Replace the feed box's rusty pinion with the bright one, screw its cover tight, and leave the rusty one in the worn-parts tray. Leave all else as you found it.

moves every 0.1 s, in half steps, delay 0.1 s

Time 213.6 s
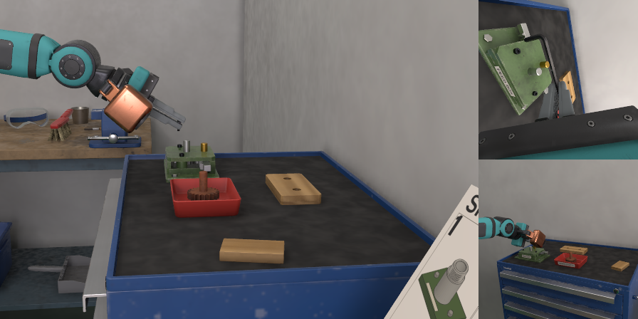C513 R472556553586551512550414508004

R524494509501460498500
R530496513501452498500
R537498515501438498500
R539502515501430498500
R538506513501430498500
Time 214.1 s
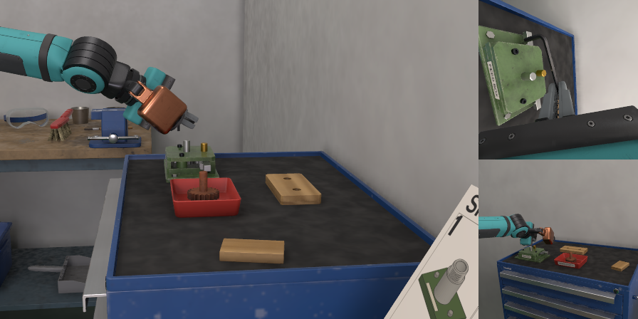C513 R478556556577551538545414523004

R526512510502444499500
R515518506502464499500
R505518504502482499500
hold
hold
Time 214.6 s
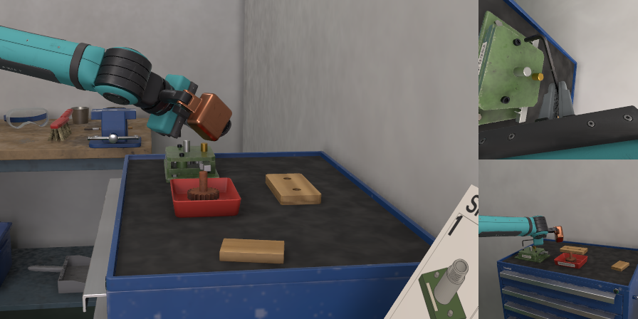C513 R484559558560550563533413537004

hold
hold
R501504504498496501500
R502508507498492501500
R502510507
R499508504
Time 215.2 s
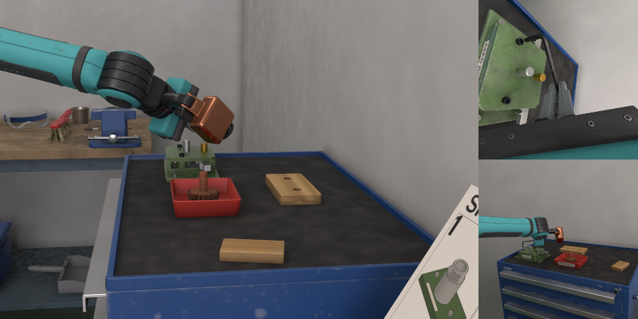C513 R484560558558550564533413538004

R498508501
R498506501
R498506501
R498506501
hold
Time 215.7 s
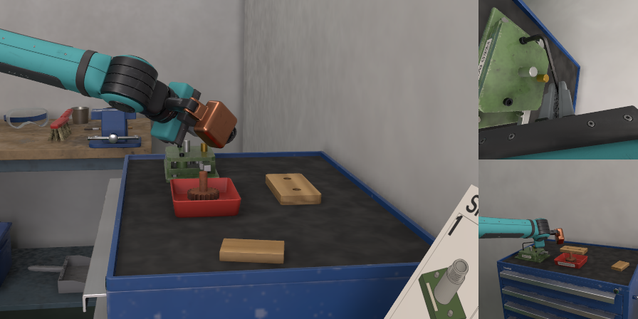C513 R484562559557550565532414539004

R496504499500502500500
R491502493500512500500
R487500488498526499500
R480498482499536498500
R476496481498540499500
